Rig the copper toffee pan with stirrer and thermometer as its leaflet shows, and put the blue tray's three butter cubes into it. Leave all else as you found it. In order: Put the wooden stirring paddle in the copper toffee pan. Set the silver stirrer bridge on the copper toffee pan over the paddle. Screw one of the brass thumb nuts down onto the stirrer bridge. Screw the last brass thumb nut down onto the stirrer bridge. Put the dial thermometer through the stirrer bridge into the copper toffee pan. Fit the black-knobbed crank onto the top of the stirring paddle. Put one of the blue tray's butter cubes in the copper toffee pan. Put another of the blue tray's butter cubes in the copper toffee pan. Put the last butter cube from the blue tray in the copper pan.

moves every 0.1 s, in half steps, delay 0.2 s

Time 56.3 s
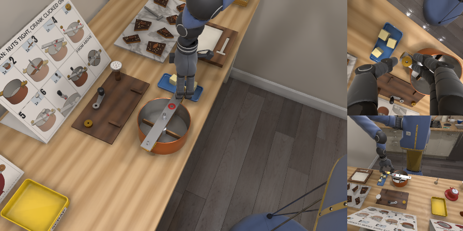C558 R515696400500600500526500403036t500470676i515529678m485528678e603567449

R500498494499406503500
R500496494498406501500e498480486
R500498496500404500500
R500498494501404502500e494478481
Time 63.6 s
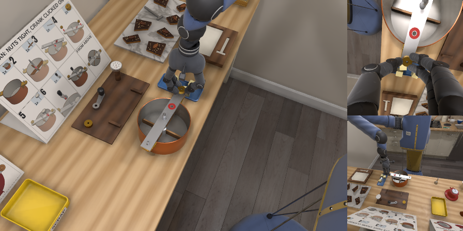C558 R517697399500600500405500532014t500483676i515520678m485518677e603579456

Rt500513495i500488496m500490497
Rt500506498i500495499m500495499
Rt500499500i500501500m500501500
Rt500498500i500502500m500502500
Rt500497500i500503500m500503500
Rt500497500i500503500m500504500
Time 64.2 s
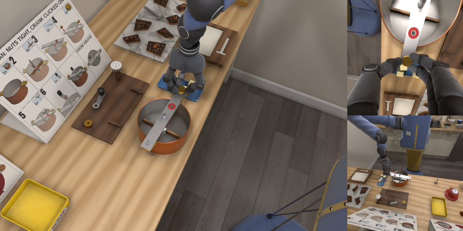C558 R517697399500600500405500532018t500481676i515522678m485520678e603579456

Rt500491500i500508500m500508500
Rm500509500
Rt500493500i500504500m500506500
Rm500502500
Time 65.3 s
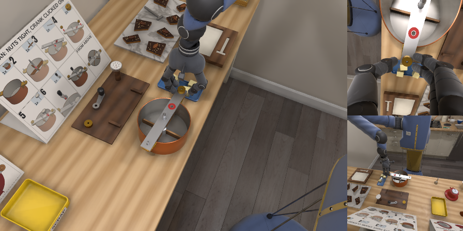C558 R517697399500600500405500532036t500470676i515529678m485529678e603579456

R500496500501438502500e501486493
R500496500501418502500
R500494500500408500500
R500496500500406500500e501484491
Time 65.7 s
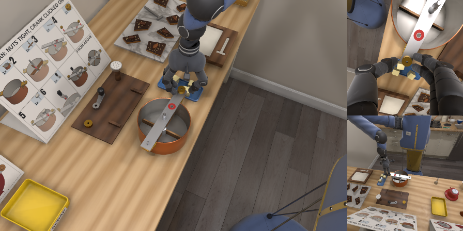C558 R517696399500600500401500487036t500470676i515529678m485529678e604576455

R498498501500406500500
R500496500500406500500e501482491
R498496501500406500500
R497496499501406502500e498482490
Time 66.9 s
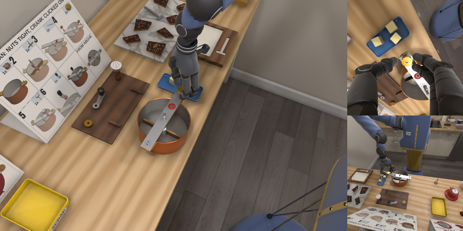C558 R515696400500600500560500420036t500470676i515528678m485529678e602563446

R500496494501406502500e494478481
R500498494501406502500
R500498496500404500500e496478480
R501496493498402501500
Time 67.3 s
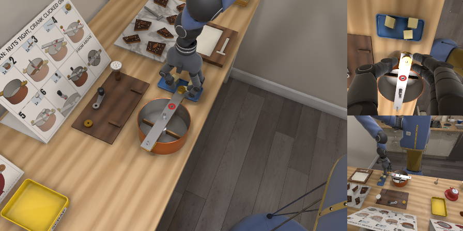C558 R515696399500600500598500480036t500470676i515528678m485529678e601557441

R502496495498402501500e496478480
R504498494500402500500
R504496494501400502500
R505498496501402502500e497478477
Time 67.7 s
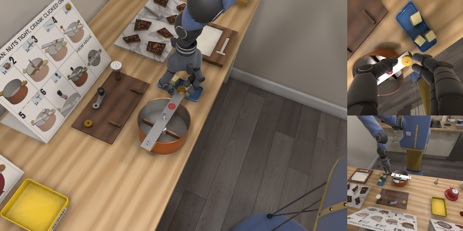C558 R515696398500600499585500553036t500470676i515528678m485529678e600551436

R505496496500402500500
R504498494500402500500e494478474
R505500496498402501500
R506498498498402501500e495478474
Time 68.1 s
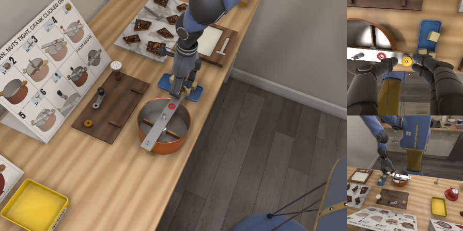C558 R515696398500600500525500597036t500470676i515528678m485529678e600545430

R504500500500414500500e496494491
R502498499500434500500e501522523
R502498499500460500500e502528532
R502498499500484500500
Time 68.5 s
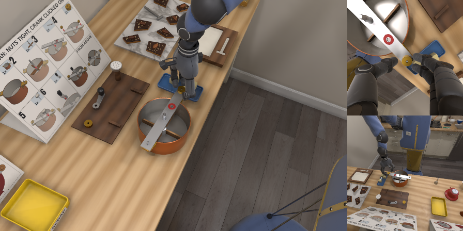C558 R516697398500600500458500591036t500470676i515528678m485529678e600544429

hold
hold
hold
hold
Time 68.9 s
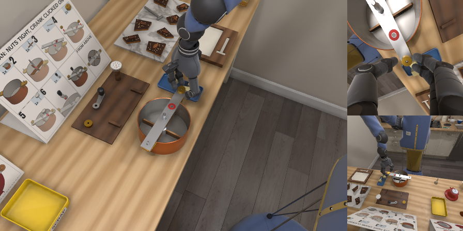C558 R516697398501600500447500585036t500470676i515528678m485529678e600545430

Rt500504500i500495500m500495500
hold
Rt500504500i500494500
Rt500504500i500494500m500495500
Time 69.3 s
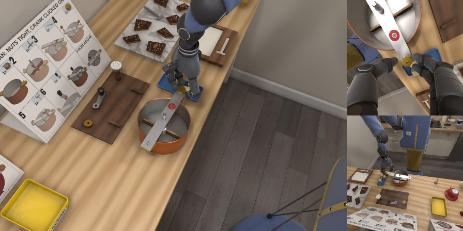C558 R516697398501600500447500585033t500472676i515526678m485527678e600545430

Rt500504500i500495500m500495500
Rt500504500i500499499
Rt500504500i500500499m500495500
Rt500504500m500501500
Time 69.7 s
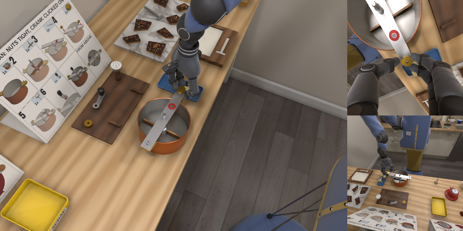C558 R516697398501600500447500585022t500478676i515522679m485521678e600545430

Rt500504501m500501500
Rt500504500
Rt500503499i500496499m500494499
Rt500509495i500490497m500488496
Rt500516492i500484495m500483494
Rt500517492
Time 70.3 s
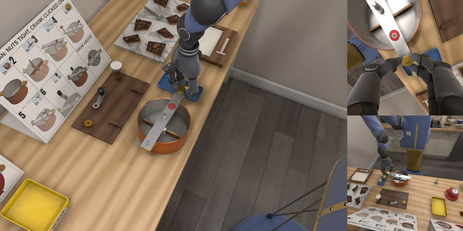C558 R516697398501600500447500585017t500482676i515522678m485519678e600545430

R500496496500506500500i500485495e501514513
R498496496500526500500t500517493i500486495e506546545
R498496496500550500500e507572569
R498496496500574500500
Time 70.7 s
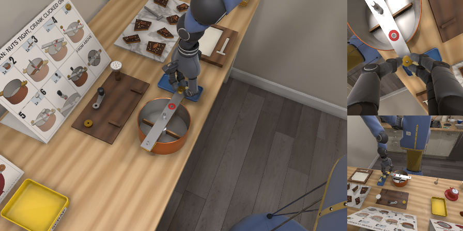C558 R516697398501600500455500589014t500483676i515520678m485518677e601549434

R497496497502590499500
R496496495502596499500
R497496497500598500500
R497496499500596500500
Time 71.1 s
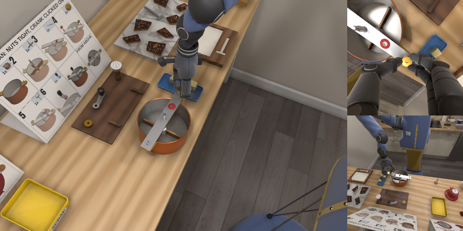C558 R516697398501600500508500600014t500482676i515520678m485517677e601559443

R498496501502596499500e498528516
R497496499502596499500
R498496501500596500500e501526517
R499496503500598500500
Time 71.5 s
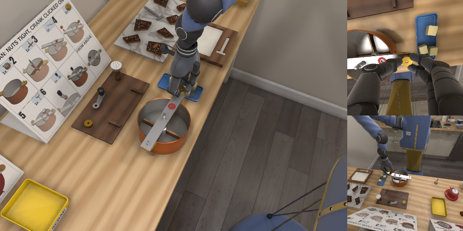C558 R515697398500600500579500561014t500482676i515520678m485517677e601565447

R499496503502598499500
R501496502502596499500e502526514
R501496502500596500500
R503496503500596500500e501524513
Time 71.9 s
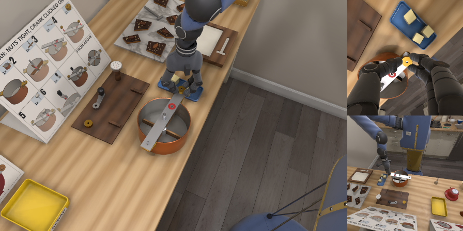C558 R514697399500600500600500500014t500482676i515520678m485517677e602570451

R503496503502594499500
R503496501502592499500e500512506
R504496500499588498500e502504504
R506496500499588498500
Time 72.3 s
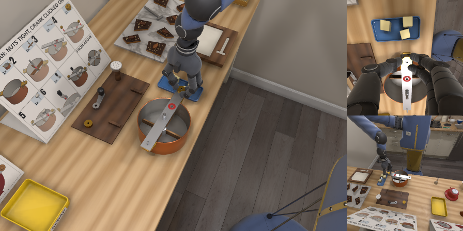C558 R515697399499600500574501433014t500483676i515520678m485517677e603574453

R506496500502590499500
R506496500502592499500e502520510
R506496498500592500500
R507496497500592500500e502520510
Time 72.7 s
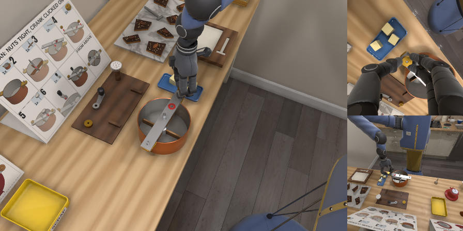C558 R515697400499600500514500401014t500483676i515520678m485517677e603577455

R507496495499592498500e499518509
R507496495499594498500e499520507
R504496494500592500500e499522509
R504496494502592499500
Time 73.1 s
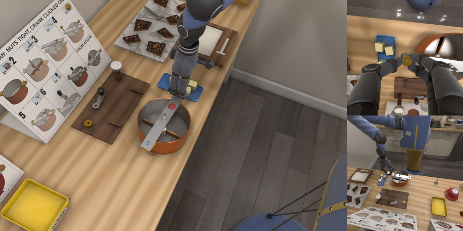C558 R516697400500600500446500416014t500483676i515520678m485518677e604581457

R503496492499592498500
R501496493500592500500e498518505
R501496493500594500500
R501496493500582500500e497490493
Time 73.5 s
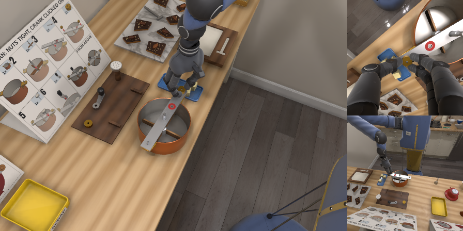C558 R517697399500600500404500472014t500483676i515520678m485517677e603585458

R500496494500564500500e499460483
R500496494500540500500
R500496496500516500500
hold
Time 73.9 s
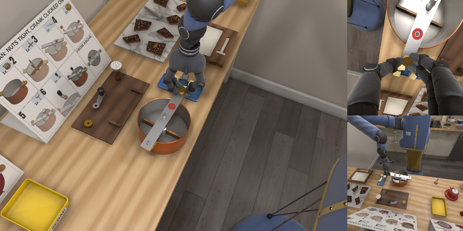C558 R517697399500600500404500527014t500483676i515520678m485517677e603581456

hold
Rt500511495i500491497m500492497
Rt500503499i500498499m500498499
Rt500499500i500501500m500501500
Rt500498500i500502500m500502500
Rt500497500i500503500m500503500
Rt500494500i500505500m500505500
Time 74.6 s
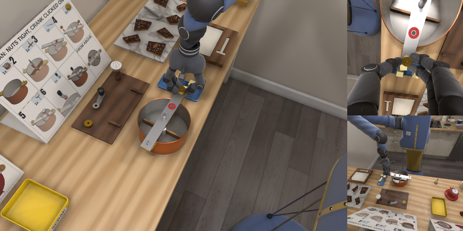C558 R517697399500600500405500531018t500480676i515522678m485519678e603581456

Rt500490500i500508500m500509500
Rt500492500i500505500m500510500
Rm500505500
hold
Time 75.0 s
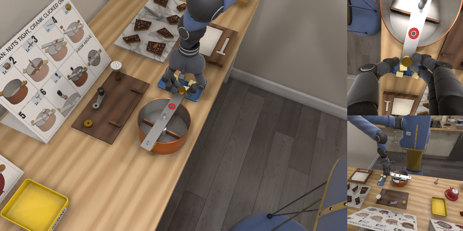C558 R517697398500600500405500530034t500472676i515528678m485527678e603581456

hold
R501496497
Re502496499
hold
R501496497500494500500
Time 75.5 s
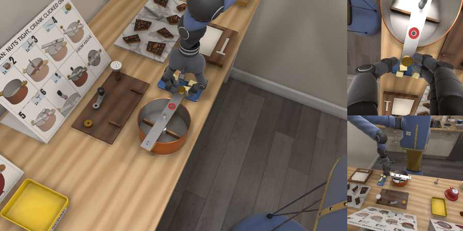C558 R517697399500600500405500530037t500470676i515529678m485529678e603580456

R499496498500472500500
R500496500500448500500
R500494500500426500500e502486495
R500494500500412500500
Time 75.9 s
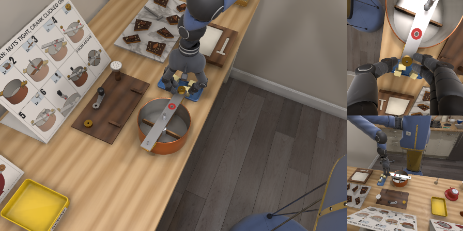C558 R517697399500600500400500510037t500470676i515529678m485529678e603579456

R500496500500408500500e501484493
R500496500500408500500
R497496499501408502500e501482493
R497498499501408502500
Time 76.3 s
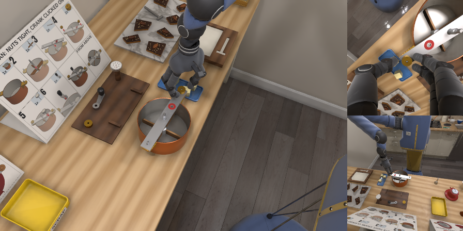C558 R517696400500600500417500444037t500470676i515529678m485529678e604574454

R497498499500406500500e498484490
R497498499500406500500
R497496497500408500500e500482489
R498496496500406500500
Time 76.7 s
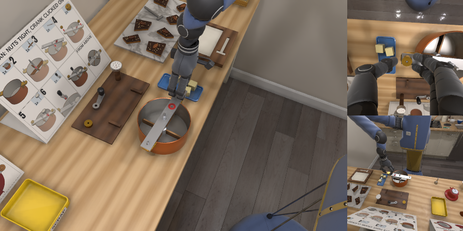C558 R516697400500600500474500403037t500470676i515529678m485529678e603570451

R498496496500406500500e497480488
R498498496500404500500
R498498494501404502500e496480486
R498498494499404503500
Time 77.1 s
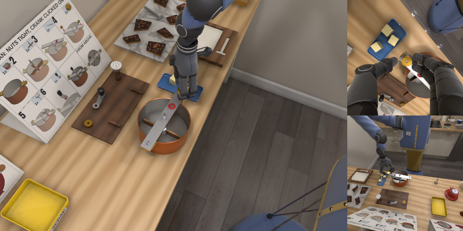C558 R515697400500600500546500411037t500470676i515529678m485529678e602565448

R498496494498404501500e497480484
R500498494500402500500
R500496494501404502500
R501496493501404502500e497478482
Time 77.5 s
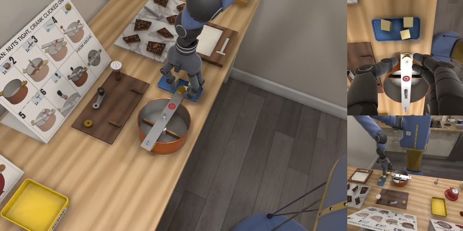C558 R515697399500600500594500466037t500470676i515529678m485529678e602560444

R502498495500404500500
R501496493500404500500e493476479
R502498495500404500500
R504498494498404501500e495478478
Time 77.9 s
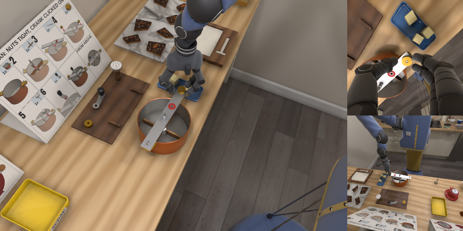C558 R515697398500600500592500539037t500470676i515529678m485529678e601554439

R504498494498404501500
R505496496501404502500
R505496496501404502500e496478476
R505498496500404500500
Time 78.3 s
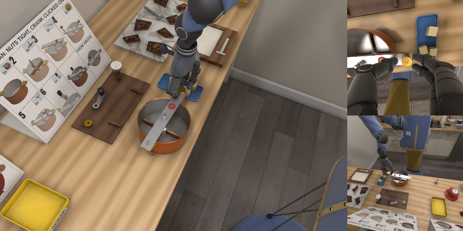C558 R515697398500600500541500591037t500470676i515529678m485529678e600548433

R506500498500404500500e494480474
R504498498498408501500e496488486
R504498498498426501500e503520523
R502498499500446500500e506542545
